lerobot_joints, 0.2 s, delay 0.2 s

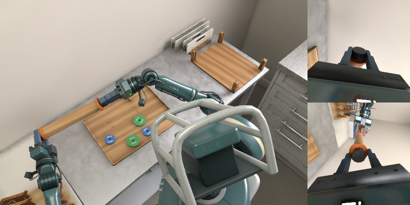R joints 44 34 -31 100 -87 53 -148, 546 -64 291, 37 90 -24, -27 35 90, 50. L joints 31 35 -28 96 -147 22 -66, 652 192 228, 91 -40 -8, 16 18 97, 39. Torso joints 457. Base. Camera -37 241 1148, 41 -41 -81, -73 -68 -2
{"right_j1.pos": 43.7, "right_j2.pos": 34.4, "right_j3.pos": -30.7, "right_j4.pos": 100.4, "right_j5.pos": -86.9, "right_j6.pos": 52.5, "right_j7.pos": -147.7, "right_grip.pos": 45, "left_j1.pos": 30.7, "left_j2.pos": 34.8, "left_j3.pos": -28.0, "left_j4.pos": 96.4, "left_j5.pos": -146.6, "left_j6.pos": 22.1, "left_j7.pos": -66.1, "left_grip.pos": 35, "t1.pos": 457.4, "forward.pos": 0.0, "left.pos": 0.0, "turn_left.pos": 0.0}

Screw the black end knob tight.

{"right_j1.pos": 43.5, "right_j2.pos": 34.4, "right_j3.pos": -30.7, "right_j4.pos": 100.4, "right_j5.pos": -86.5, "right_j6.pos": 52.0, "right_j7.pos": -140.9, "right_grip.pos": 26, "left_j1.pos": 30.6, "left_j2.pos": 34.7, "left_j3.pos": -27.7, "left_j4.pos": 96.5, "left_j5.pos": -146.3, "left_j6.pos": 22.0, "left_j7.pos": -65.6, "left_grip.pos": 25, "t1.pos": 457.6, "forward.pos": 0.0, "left.pos": 0.0, "turn_left.pos": 0.0}
